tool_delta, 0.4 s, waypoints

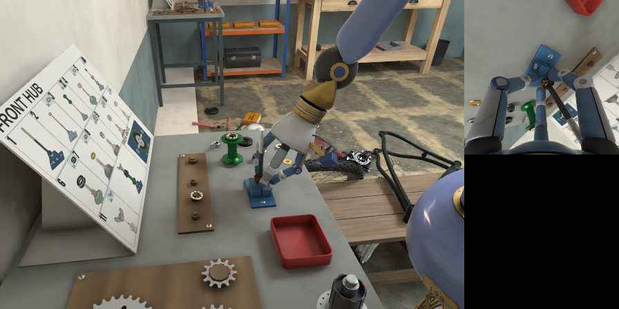R 68 409 568, -45 89 -7, -88 -46 -13, 24, tips 0 -17 145, 20 10 146, -19 9 146. Base. Camera 451, -1 53 85, 100 1 0

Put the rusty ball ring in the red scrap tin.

R500522465500500500484t500499500i494497497m506498498 B500500500
